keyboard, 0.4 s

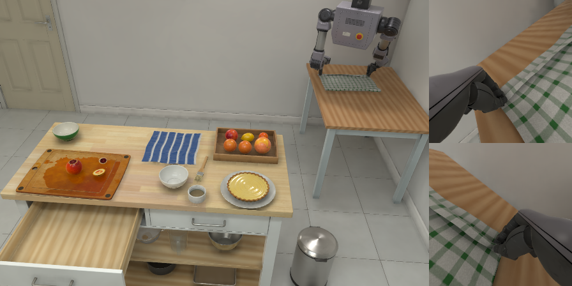R 1398 1427 3058, -9 99 6, -8 -7 99, 0, tips 14 39 125, 21 51 126, 5 50 124, -12 43 56, -28 40 51. L 972 1428 3058, 15 99 -3, -28 1 -96, 0, tips 11 -47 123, 21 -49 125, 5 -60 123, -12 -43 56, -28 -40 50. Base. Camera 1452, 1 58 81, 100 -2 0

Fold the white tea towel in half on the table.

R> thumb 0 -1 0 index 0 1 1 L> thumb 0 3 1 index 0 -1 0
